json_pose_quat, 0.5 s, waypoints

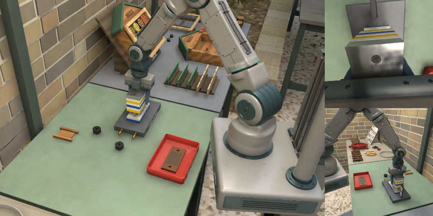R 451 -293 97, 0 0 -100, -97 26 0, 56. Base. Camera 339 897 944, 1 -80 -60, -100 -5 5
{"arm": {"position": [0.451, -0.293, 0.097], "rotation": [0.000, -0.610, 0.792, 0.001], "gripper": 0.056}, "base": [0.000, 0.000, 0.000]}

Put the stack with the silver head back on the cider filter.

{"arm": {"position": [0.450, -0.294, 0.074], "rotation": [0.001, -0.610, 0.792, 0.001], "gripper": 0.046}}
